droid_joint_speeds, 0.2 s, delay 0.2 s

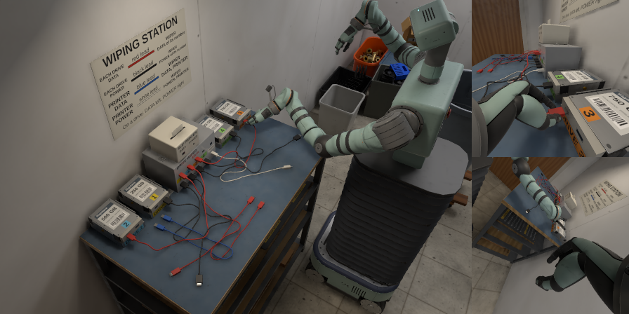R joints 32 59 10 117 130 -121 14, 420 -306 232, 16 -7 -98, 42 91 0, 19, tips 12 17 104, 12 61 105, 6 36 62. L joints 47 -2 -18 66 -7 -111 171, 631 152 47, 73 8 -68, 9 -100 -2, 4, tips 12 -28 104, 13 -51 105, 5 -38 53. Torso joints 288. Base. Camera -20 1256 1132, 38 -59 -71, -84 -54 0

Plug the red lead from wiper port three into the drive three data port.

[0.00, -0.01, 0.00, 0.00, -0.01, 0.00, -0.01, 0.77, 0.000, 0.000, 0.000, 0.000, 0.000, 0.000, 0.000, 0.000, 0.000, 0.02, -0.19, 0.29, -0.11, -0.31, 0.11, 0.07, 1.00, 0.000, 0.000, 0.000, 0.000, 0.000, 0.000, 0.000, 0.000, 0.000, 0.002, 0.000, 0.000, 0.00]
